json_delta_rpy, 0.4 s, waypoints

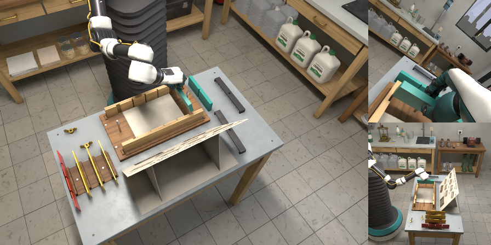R 540 -293 140, 7 25 -96, 40 88 26, 10, tips 15 33 124, 23 57 126, 6 58 125, -10 43 56, -22 42 51. Base. Camera 1000 -880 970, -32 46 -83, 79 61 4

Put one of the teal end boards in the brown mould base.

{"arm": {"position": {"x": -0.1, "y": -0.4, "z": -11.7}, "rotation": {"roll": 0.2, "pitch": 1.1, "yaw": -1.9}, "grip": 0.00, "thumb": {"thumb_x": 3.0, "thumb_y": 21.5, "thumb_z": -7.9}, "index": {"index_x": -1.8, "index_y": -11.5, "index_z": -4.5}, "middle": {"middle_x": -0.8, "middle_y": -9.1, "middle_z": -4.0}, "ring": {"ring_x": -0.2, "ring_y": -0.2, "ring_z": 0.0}, "little": {"little_x": 0.4, "little_y": 0.0, "little_z": -0.1}}}
